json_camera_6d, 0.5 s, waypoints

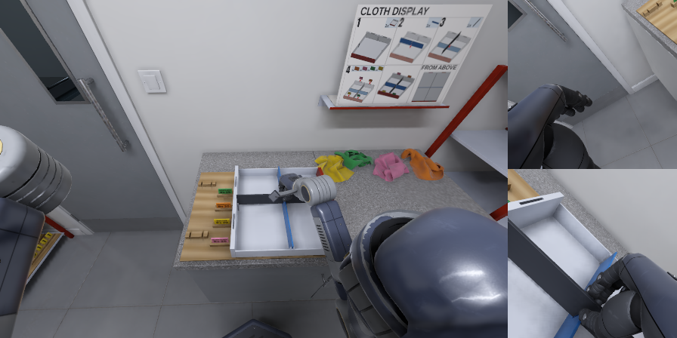R 112 100 690, -3 63 77, -23 -76 61, 2, tips 16 36 124, 21 54 126, 5 52 125, -12 49 121, -28 50 109. L -487 247 295, 1 72 70, 11 69 -71, 96, tips 15 12 123, 21 -106 124, 4 -106 125, -13 -107 122, -28 -104 102. Base. Head -26 44. Camera 646, 0 -71 -70
{"right": {"position": [0.112, 0.100, 0.690], "rotation": [-0.972, 0.163, -0.167, -0.232, -0.757, 0.610], "gripper": 0.002, "thumb": [0.016, 0.036, 0.124], "index": [0.021, 0.054, 0.126], "middle": [0.005, 0.052, 0.125], "ring": [-0.012, 0.049, 0.121], "little": [-0.028, 0.050, 0.109]}, "left": {"position": [-0.487, 0.247, 0.295], "rotation": [0.993, -0.084, 0.078, 0.115, 0.692, -0.712], "gripper": 0.096, "thumb": [0.015, 0.012, 0.123], "index": [0.021, -0.106, 0.124], "middle": [0.004, -0.106, 0.125], "ring": [-0.013, -0.107, 0.122], "little": [-0.028, -0.104, 0.102]}, "base": [0.000, 0.000, 0.000], "head": [-0.459, 0.772]}

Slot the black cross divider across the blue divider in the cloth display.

{"right": {"position": [0.112, 0.100, 0.690], "rotation": [-0.972, 0.164, -0.167, -0.232, -0.757, 0.611], "gripper": 0.011, "thumb": [0.015, 0.033, 0.124], "index": [0.021, 0.061, 0.126], "middle": [0.005, 0.061, 0.125], "ring": [-0.012, 0.061, 0.121], "little": [-0.028, 0.063, 0.109]}, "left": {"position": [-0.488, 0.247, 0.295], "rotation": [0.993, -0.084, 0.078, 0.114, 0.692, -0.712], "gripper": 0.096, "thumb": [0.015, 0.012, 0.123], "index": [0.021, -0.106, 0.124], "middle": [0.004, -0.106, 0.125], "ring": [-0.013, -0.107, 0.122], "little": [-0.028, -0.104, 0.102]}, "base": [0.000, 0.000, 0.000], "head": [-0.459, 0.772]}
